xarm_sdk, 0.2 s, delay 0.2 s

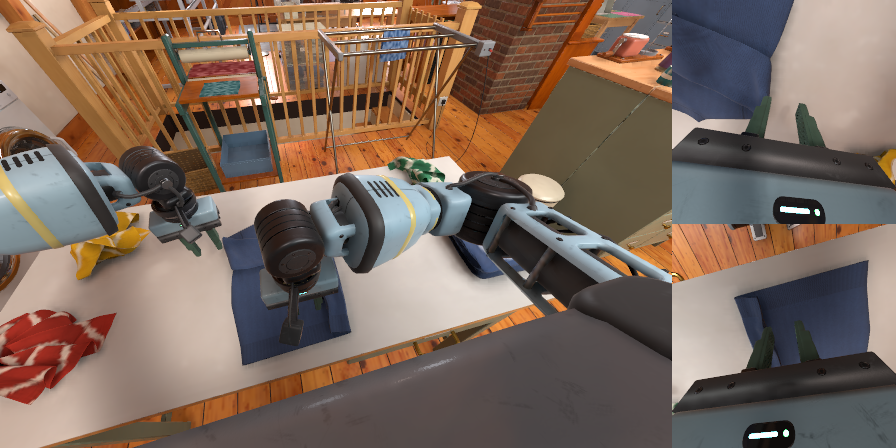R 359 -9 880, -1 0 -100, 0 100 0, 30. L 556 186 867, 0 0 -100, -17 99 0, 35. Base. Head -15 50. Camera 186 -20 1313, 62 -17 -77, -26 -97 0
right.set_servo_cartesian([358.9, -9.0, 880.4, -179.8, -0.4, 179.9])
right.set_gripper_position(231)
left.set_servo_cartesian([556.2, 185.7, 867.0, 179.9, -0.2, -170.4])
left.set_gripper_position(274)
base.move(0.0, 0.0, 0.0)
head.move(-14.9, 50.0)

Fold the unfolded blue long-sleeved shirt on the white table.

right.set_servo_cartesian([337.8, 69.5, 852.8, -179.8, -0.4, 179.9])
left.set_servo_cartesian([584.2, 158.5, 849.9, 179.9, 0.0, -168.5])
